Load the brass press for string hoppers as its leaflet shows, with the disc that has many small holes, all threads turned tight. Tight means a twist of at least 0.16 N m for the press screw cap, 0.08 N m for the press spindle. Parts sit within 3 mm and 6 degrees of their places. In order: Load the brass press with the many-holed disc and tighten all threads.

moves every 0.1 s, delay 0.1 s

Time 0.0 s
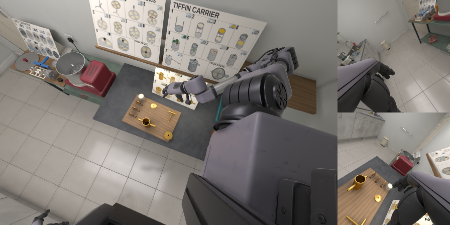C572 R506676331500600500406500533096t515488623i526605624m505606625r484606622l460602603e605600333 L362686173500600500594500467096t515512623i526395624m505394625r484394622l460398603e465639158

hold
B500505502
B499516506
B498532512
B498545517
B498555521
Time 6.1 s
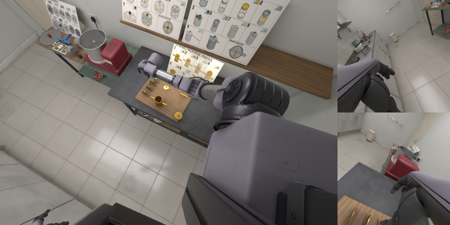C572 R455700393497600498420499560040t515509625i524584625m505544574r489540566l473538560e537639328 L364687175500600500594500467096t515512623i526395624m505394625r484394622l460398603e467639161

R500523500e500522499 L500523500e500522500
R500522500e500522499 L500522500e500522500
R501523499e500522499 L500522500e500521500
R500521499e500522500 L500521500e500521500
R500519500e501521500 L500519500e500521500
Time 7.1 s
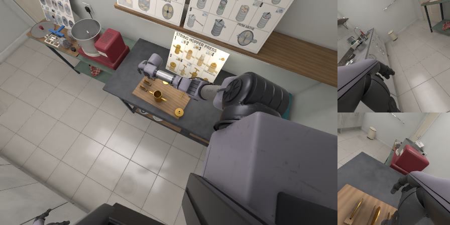C572 R455702391497600498421499561040t515509625i524584625m505544574r489540566l473538560e536640325 L362688174500600500594500466096t515512623i526395624m505394625r484394622l460398603e465640160

R500519500e501522500 L500519500e500522499
R500513500e503519501 L500513500e500519499
Re502511501 Le500511499
L500502500
hold
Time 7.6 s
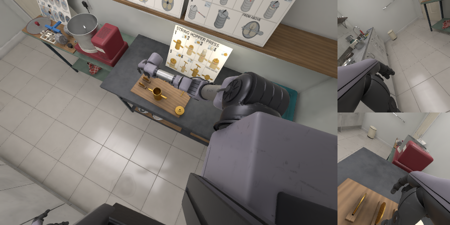C572 R458699393497600498422499562040t515509625i524584625m505544574r489540566l473538560e538639326 L361686177500600500593500464096t515512623i526395624m505394625r484394622l460398603e464639161

hold
hold
R500510499
R500519498
R501524497
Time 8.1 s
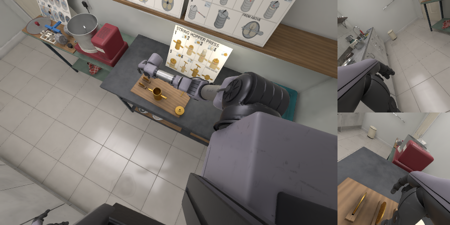C572 R457703393497600497422499562040t515509625i524584625m505544574r489540566l473538560e536639325 L361686178500600500593500464096t515512623i526395624m505394625r484394622l460398603e464639161

R501523498
R501520500
R500516500
R500510500
hold
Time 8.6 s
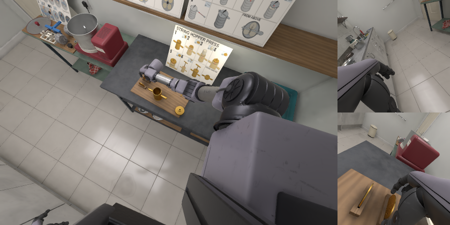C572 R458712392497600497422499562040t515509625i524584625m505544574r489540566l473538560e532639323 L361686178500600500593500464096t515512623i526395624m505394625r484394622l460398603e464639161

hold
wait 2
Rt500502500i500496500
Rt500503500i500495500
Ri500495500
Rt500503500i500495500
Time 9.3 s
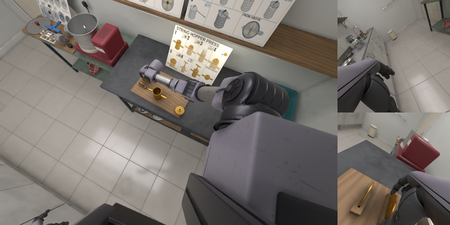C572 R458712392497600498422499562036t515511625i523580625m505544574r489540566l473538560e532639323 L361686178500600500593500464096t515512623i526395624m505394625r484394622l460398603e464639161

hold
Rt500503500i500498500
Rt500501500i500498500
Rt500505499i499494499m500500498r500500498l500500498
Rt500507499i499491499m500500497r500500497
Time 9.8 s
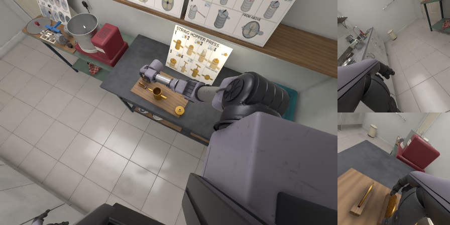C572 R458712392497600498422499562033t515512625i523576625m505544574r489540566l473538559e532639323 L361686178500600500593500464096t515512623i526395624m505394625r484394622l460398603e464639161

Rm500500497r500500497l500500497
Rt501509500i499491499m500500497r500500497
Rt501509500i499491499m500500497r500500497l500500498
R500499501m500500497r500500497l500500498
R500491500i500492499m500500497r500500497l500500498
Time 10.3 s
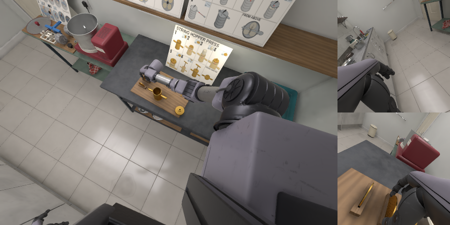C572 R458712392497600498422499562029t515514625i523573626m505544569r489540561l473538556e532639323 L361686177500600500593500464096t515512623i526395624m505394625r484394622l460398603e464639161

R500481500501500499500t500506499i499495499m500500497r500501497l500500498
R503472500503500498500t499506499i500496499m500500497l500501498
R504467497505500498500t499501500i501505501m500500499r500501500
R506458488509499495500t499498500i500507501m500499508r500499508l500499505
R508450481514498493500t500496501i501508501m500500509l500499505
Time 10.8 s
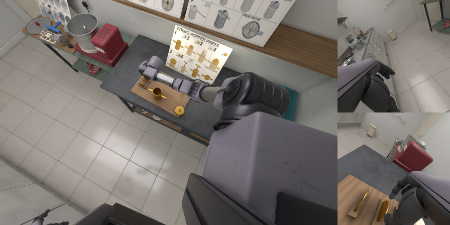C572 R459697390501600506421497562022t515521624i523571625m505543567r489541560l473538554e541641322 L361686178500600500593500464096t515512623i526395624m505394625r484394622l460398603e464639161

R508454481515498493500t500496500l500500505
R505477490508499496500
Rt500499500i500501500l500500501
R499500501500500499500
hold
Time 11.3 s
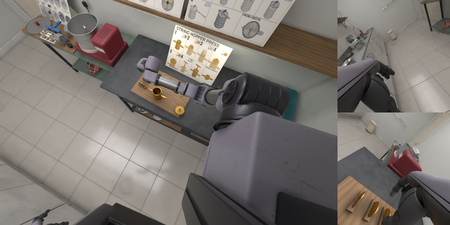C572 R461685386507598519420494560028t515517624i523576626m505544574r489540566l473538559e546643319 L361686178500600500593500464096t515512623i526395624m505394625r484394622l460398603e464639161

hold
R499504504496500502500t500498500i500502500
R498509509491501505500t500494500i501506500
R497512512488501506500t500492500i501508500
R496515513486501507500
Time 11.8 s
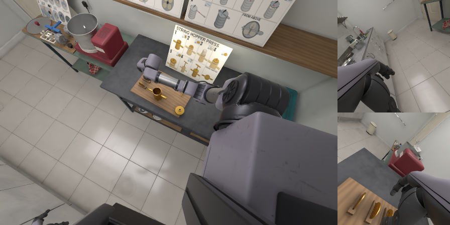C572 R460688389502600509421496561036t515512624i524581626m505544574r489540566l473538559e545641323 L361686178500600500593500464096t515512623i526395624m505394625r484394622l460398603e464639161

R496518513486500507500
R496519512487500507500
R498519508491501505500
R499517503
R500511499
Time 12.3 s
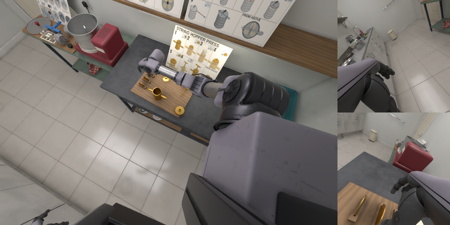C572 R458697393493599490422500562040t515509624i524584626m505544574r489540566l473538559e541637329 L361686178500600500593500464096t515512623i526395624m505394625r484394622l460398603e464639161

hold
R501500501500500500500
hold
R500500500
hold
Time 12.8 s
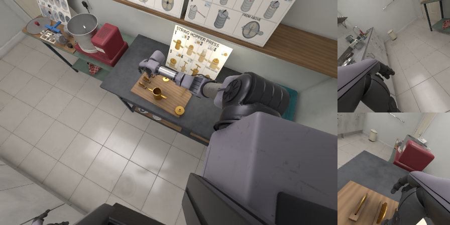C572 R458699393492599490422500562040t515509624i524584626m505544574r489540566l473538559e540637328 L361686177500600500593500464096t515512623i526395624m505394625r484394622l460398603e464639161

hold
R499500500
hold
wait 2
R500509500
R500518500
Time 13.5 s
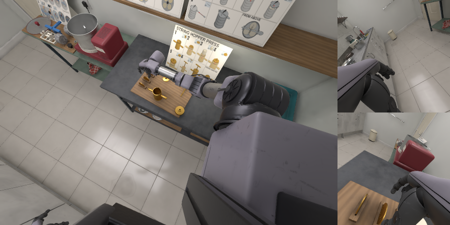C572 R458699393492599490422500562040t515509624i524584626m505544574r489540566l473538559e540637328 L361686178500600500593500464096t515512623i526395624m505394625r484394622l460398603e464639161

R500523500500500501500
R501523500
R501521500
R500517500
R500510500
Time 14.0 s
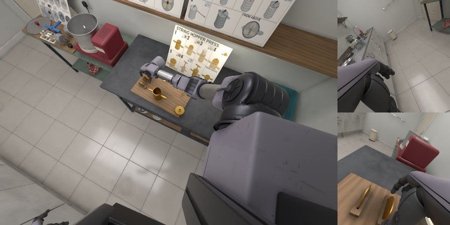C572 R458711393492599490422500562040t515509624i524584626m505544574r489540566l473538559e535637326 L361686177500600500593500464096t515512623i526395624m505394625r484394622l460398603e464639161

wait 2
R500500500
Rt500503500i500498500
Rt500506500i500495500
R500500501500500499500
Ri500495500
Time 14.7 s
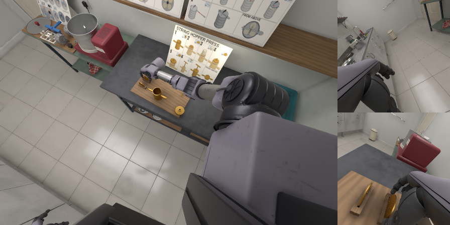C572 R458712393492599490422500562034t515513624i523580626m505544574r489540566l473538559e533637326 L361686178500600500593500464096t515512623i526395624m505394625r484394622l460398603e464639161

R500500500t500502500i500496500
Rt500497500i500499500
Rt500502500i500496500m500500499r500500499
Rt500508499i499492499m500500497r500500497l500500497
Ri499491499
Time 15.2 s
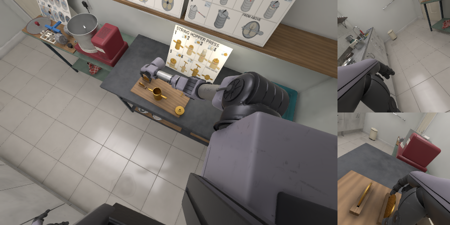C572 R458712393492599490422500562032t515514624i523577626m505544573r489540565l473538559e532637326 L361686178500600500593500464096t515512623i526395624m505394625r484394622l460398603e464639161

Rt501510499i499491499m500500497r500500497
Ri499490498m500500497r500500497l500500498
Rm500500497l500500498
Rm500500497r500500497l500500498
R500499500i499491499m500500497l500501498
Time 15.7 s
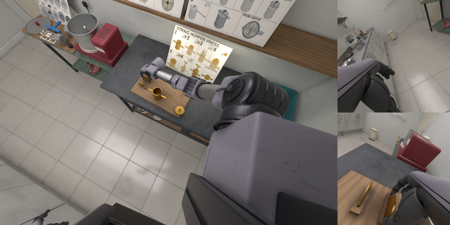C572 R458712393492599490422500562031t514514624i523576625m505544569r489540561l473538555e532637326 L361686178500600500593500464096t515512623i526395624m505394625r484394622l460398603e464639161

R501491500m500500497r500501497l500501498
R501481500
R501473498502500499500m500500497r500501498l500501498
R502469495505500498500
R505459489510499495500
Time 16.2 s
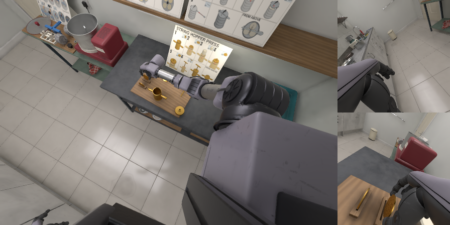C572 R459702392494600494422499562031t514514624i523576626m505544564r488541557l472539552e540639326 L361686178500600500593500464096t515512623i526395624m505394625r484394622l460398603e464639161

R508448483515498493500m500501499r500501499l500501499
R510444476520498490500
R512445472524497488500
R514457467529497486500
R516472465532497485500
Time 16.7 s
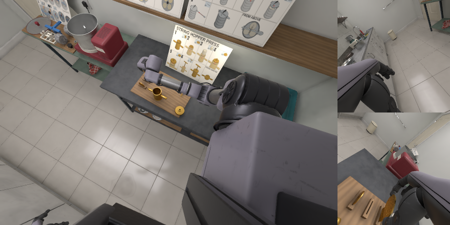C572 R465675381512594533418490557031t514514624i523576626m505545563r488542556l472540551e551645315 L361686178500600500593500464096t515512623i526395624m505394625r484394622l460398603e464639161

R517489463533497484500
R518501463534497483500
R518513464533497483500
R518522464534497483500
R517532465533496483500
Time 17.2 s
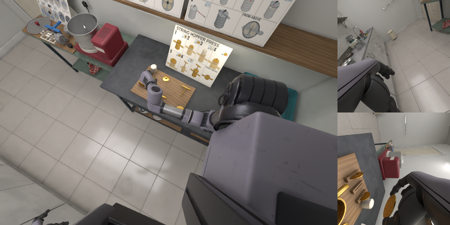C572 R476674364532552579412485546031t514514624i523576626m505545563r488542556l472540551e555652282 L361686177500600500593500464096t515512623i526395624m505394625r484394622l460398603e464639161

R515539468530495484500
R510537477521496489500
R505529487512497494500
R501516495
R500506499
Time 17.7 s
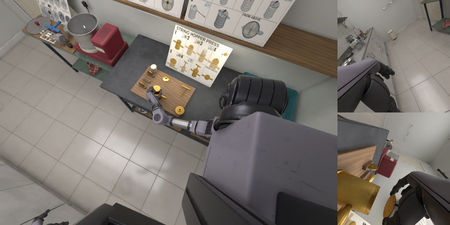C572 R480687354534518592408486536031t514514624i523576626m505545563r488542556l472540551e558652277 L361686178500600500593500464096t515512623i526395624m505394625r484394622l460398603e464639161

R500502500500500499500
hold
R500500500
R500500500t502508499i499492499
R500505499t502507499i499494499m500500501r500500501l500500501
R500509499501500500500t502505500m500500502r500500502l500499502
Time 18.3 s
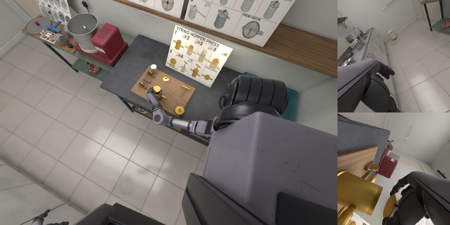C572 R480688354534517592408487536031t515514624i523576626m505545563r488542556l472540551e558652277 L361686178500600500593500464096t515512623i526395624m505394625r484394622l460398603e464639161

R500510499502500500500t501505500i500495499m500499503
R500509500m500499503r500499502l500499502
R500509500t500505500i500497500m500499503r500499502l500499502
R500507500r500499502
R500504500t500504500m500500502r500500502l500500502
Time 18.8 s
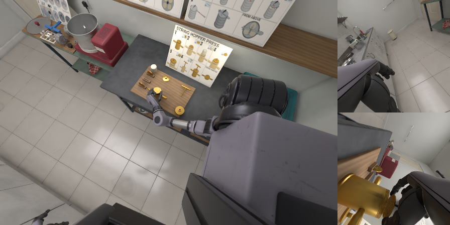C572 R480692354534516593408486536031t516513625i523576625m505544567r488541559l473539554e556652278 L361686178500600500593500464096t515512623i526395624m505394625r484394622l460398603e464639161

R500502500r500500502
Rl500500501
Rm500500501
hold
Rt500501500i500501501m500499505
Rt500492501i501511502m500503524r500500501
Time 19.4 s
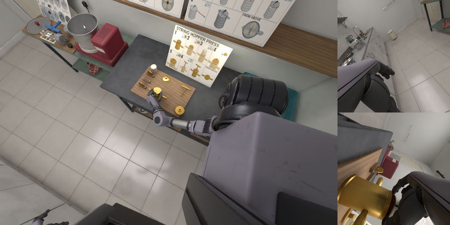C572 R480694353534516593408486536032t515514625i523577626m505544569r489541561l473538556e556652278 L361686178500600500593500464096t515512623i526395624m505394625r484394622l460398603e464639161

Rt500483501i502519501m500522546r500499503l500499502
Rt500480499i502525497m500554548r500499504l500499503
Rt500482497m500553530l500499503
Rm500536509r500500502l500500502
Rm500517500
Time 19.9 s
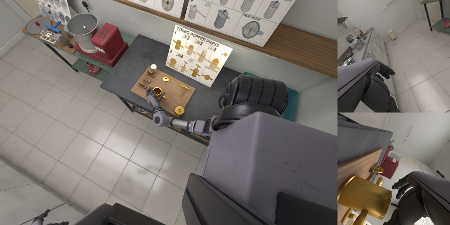C572 R480693353534516593408486536086t515493625i525601626m505588625r489540565l473537558e556652278 L361686178500600500593500464096t515512623i526395624m505394625r484394622l460398603e464639161

Rm500509500
hold
R500496500t500503501i500499500m500495500
R500487501499500501500t500506502i500495500m500490500
R499481510495502503500t500509501i499493499m500489499
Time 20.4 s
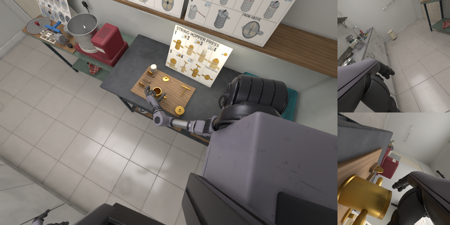C572 R480692354534516593408486536096t515489623i525599626m505602626r489540566l473538559e557652278 L361686178500600500593500464096t515512623i526395624m505394625r484394622l460398603e464639161

R496481526486504508500t500511501i500495499m500490500
R494485541479506513500t500511500i500497498m500490500
R493491549474507516500t500510499i500496499m500495500
R492498553471508517500t500503500m500496500
R492505553471508517500t500503500i500496500
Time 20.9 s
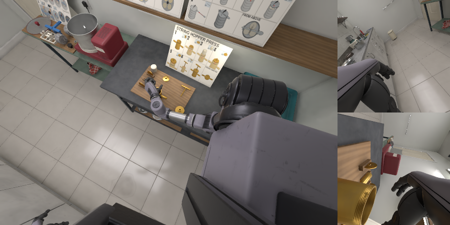C572 R478687371535552578415482550068t515506624i524590625m505588625r489540566l473538559e554651292 L361686177500600500593500464096t515512623i526395624m505394625r484394622l460398603e464639161

R493509552472508517500t500503500i500499500m500497500r500500499
R494512553471508517500t500499500i500499500m500499500r500499500
R494512555471508517500t499500500i500499500r500499500
R494511555472508517500i500498500m500501500r500500501
R495510553472508517500t500501500
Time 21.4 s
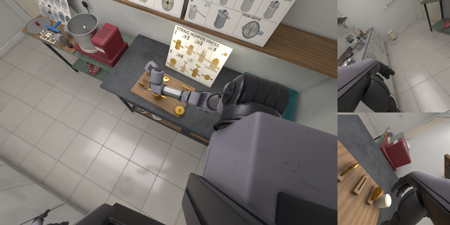C572 R475693395522589541427488567066t515506625i524588625m505586625r489539566l473538559e549645314 L361686178500600500593500464096t515512623i526395624m505394625r484394622l460398603e464639161

R496510550473507516500
R497512541479506513500
R498515522488504508500
R500516507
R501510499499500501500
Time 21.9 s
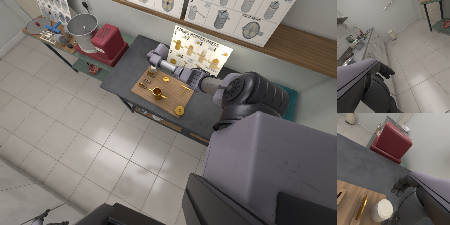C572 R472700416500600501437500578064t515507625i524586625m505586625r489540567l473538559e536632334 L361686178500600500593500464096t515512623i526395624m505394625r484394622l460398603e464639161

hold
R500500500
hold
R500505500
R499513502
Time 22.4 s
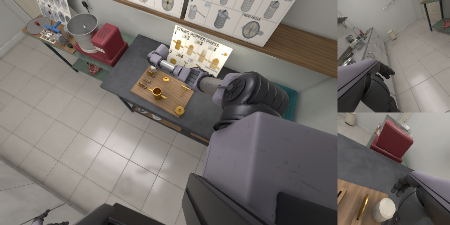C572 R472702416500600500437500578064t515507625i524586625m505586625r489540567l473538559e535631335 L361686178500600500593500464096t515512623i526395624m505394625r484394622l460398603e464639161

R499519502
R498520501
R500516500501500499500
hold
R500502500
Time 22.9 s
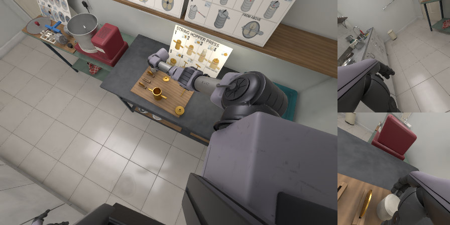C572 R472710417500600500437500578064t515507625i524586625m505586625r489540567l473538559e525629335 L361686178500600500593500464096t515512623i526395624m505394625r484394622l460398603e464639161

hold
hold
Rt500502500i500497500m500497500
Rt500506500i499493500m500493500
Rt500509500i499491500m500490500
Rt500511500i499490500m500489500
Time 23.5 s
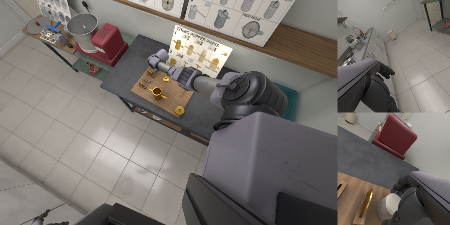C572 R472711417500600500437500578056t515510625i524582625m505582625r489540567l473538559e525629334 L361686178500600500593500464096t515512623i526395624m505394625r484394622l460398603e464639161

Rt500510500i499490500m500493500
Rt500508500i500495500m500495500
Rt500503500i500496500m500496500
Rt500500499i500499500m500499500
Rt500505499i500495499m500497499r500500498l500500499
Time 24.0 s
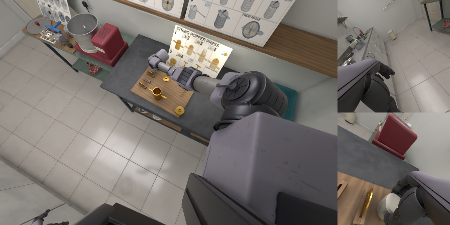C572 R472711417500600500437500578035t515521625i523571626m505571626r489540567l473538559e525629334 L361686177500600500593500464096t515512623i526395624m505394625r484394622l460398603e464639161

Rt501508499i500495499m500496499r500500497l500500497
Rr500500497
Ri500497500m500497499r500500497
Ri500497500r500500497l500500498
Rt500501500m500498500r500500497l500500498
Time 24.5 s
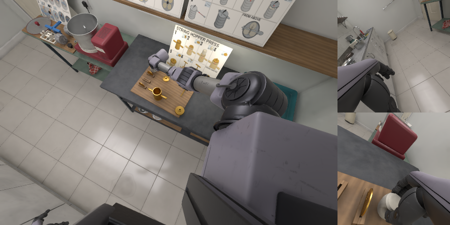C572 R472711417500600500437500578026t515527624i522567625m505568624r489540563l473538556e525629334 L361686177500600500593500464096t515512623i526395624m505394625r484394622l460398603e464639161

R500495500r500501498l500501498
R500487500r500501500l500501500
R501477497
R502466489t500501500r500500502l500500502
R504458481
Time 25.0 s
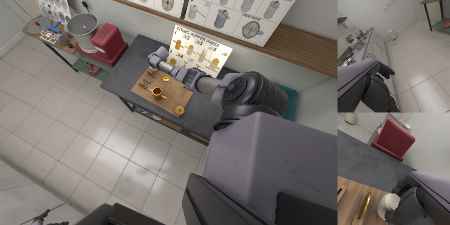C572 R472702415500600501437500578025t515526624i522566625m505567625r489541561l473539555e536632334 L361686178500600500593500464096t515512623i526395624m505394625r484394622l460398603e464639161

R505455475t499500500r500500502l500499502
R505454471
R505456465r500500502
R506463459t500501500l500500501
R507472454
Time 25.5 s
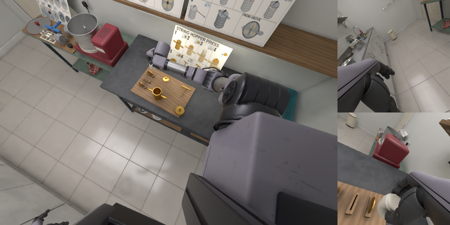C572 R475679398500600501437499578026t514525624i522566625m505567625r489541564l473538557e560632334 L361686178500600500593500464096t515512623i526395624m505394625r484394622l460398603e464639161

R508480449
R509487447
R509494446
R508501446
R507508453
